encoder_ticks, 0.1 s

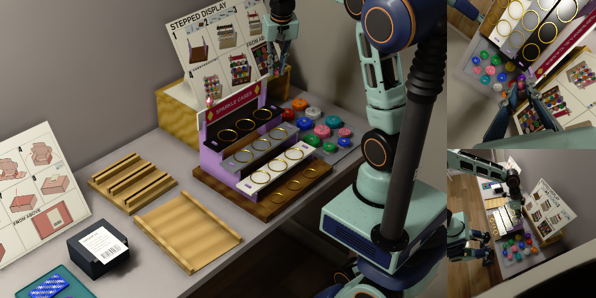R joints 11 17 -5 95 -2 61 20, 520 -144 283, 11 -8 -99, 57 82 -1, 20. Torso joints 346. Base. Camera -510 1113 1206, 56 -56 -61, -71 -70 -1
2173,2239,1996,3124,2028,2746,2277,20,346,0,0,2048

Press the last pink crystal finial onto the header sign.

2155,2253,2023,3075,2032,2777,2234,10,346,0,0,2048
